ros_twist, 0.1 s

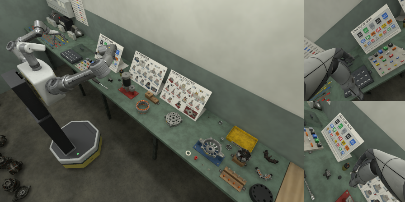R 593 -177 279, 0 1 -100, 88 47 0, 0, tips 18 39 122, 19 62 123, 7 48 70, -11 45 62. L 432 456 306, 0 0 -100, -100 0 0, 104, tips 9 10 133, 25 -112 135, 6 -113 135, -11 -113 131. Base. Camera -134 -1327 1254, 49 43 -76, 67 -74 2

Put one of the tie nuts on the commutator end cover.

right_twist: {linear: {x: -0.003, y: 0.002, z: 0.002}, angular: {x: 0.00, y: 0.00, z: 0.00}}
right_gripper: {position: 0.000}
right_thumb: {thumb_x: 0.000, thumb_y: 0.000, thumb_z: 0.000}
right_index: {index_x: 0.000, index_y: 0.000, index_z: 0.000}
right_middle: {middle_x: 0.000, middle_y: 0.000, middle_z: 0.000}
right_ring: {ring_x: 0.000, ring_y: 0.000, ring_z: 0.000}
left_twist: {linear: {x: -0.003, y: 0.002, z: 0.000}, angular: {x: 0.00, y: 0.00, z: 0.00}}
left_gripper: {position: 0.104}
left_thumb: {thumb_x: 0.000, thumb_y: 0.000, thumb_z: 0.000}
left_index: {index_x: 0.000, index_y: 0.000, index_z: 0.000}
left_middle: {middle_x: 0.000, middle_y: 0.000, middle_z: 0.000}
left_ring: {ring_x: 0.000, ring_y: 0.000, ring_z: 0.000}
cmd_vel: {linear: {x: -0.044, y: -0.281}, angular: {z: -0.02}}
